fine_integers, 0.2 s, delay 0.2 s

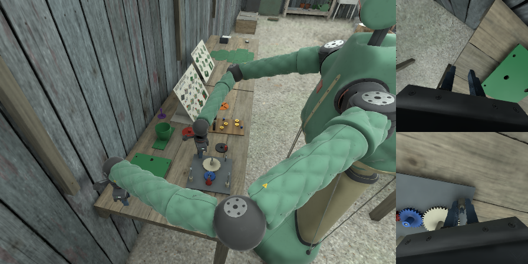R 663 70 37, 0 0 -100, 47 -88 0, 17. L 891 480 122, 0 0 -100, 33 -94 0, 30. Base. Camera 484 890 944, 17 -73 -66, -97 -24 2
66317,7040,3711,30476,7588,27,1683,89102,48010,12169,30954,5252,9,3011,0,0,0

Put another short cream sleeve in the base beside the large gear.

66264,6995,3667,30477,7591,27,2983,89125,48017,12136,30955,5251,2,3011,-2,-3,0
